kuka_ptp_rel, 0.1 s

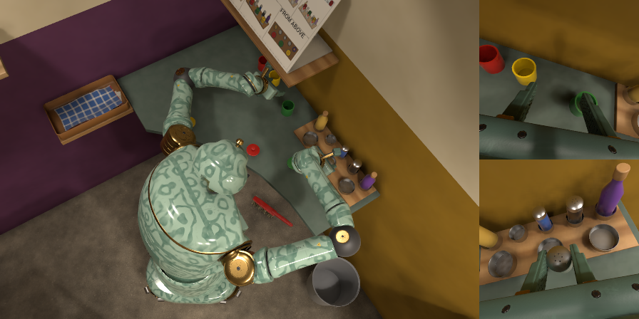R joints 128 20 -103 109 -143 93 65, 598 -41 108, 67 0 -74, 1 -100 1, 33. L joints 76 63 -41 126 86 -112 -87, 583 334 119, 71 12 -70, 17 -99 0, 66. Torso joints 179. Base. Camera -15 -384 1451, 22 34 -91, 88 -47 3

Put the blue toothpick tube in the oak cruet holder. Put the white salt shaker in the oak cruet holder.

R: PTP_REL {A1 -0.73, A2 -2.75, A3 0.30, A4 -3.82, A5 0.55, A6 -0.61, A7 -1.42}
R: GRIP(23.2)
L: PTP_REL {A1 -1.87, A2 1.43, A3 0.93, A4 -1.53, A5 -1.77, A6 3.43, A7 -3.21}
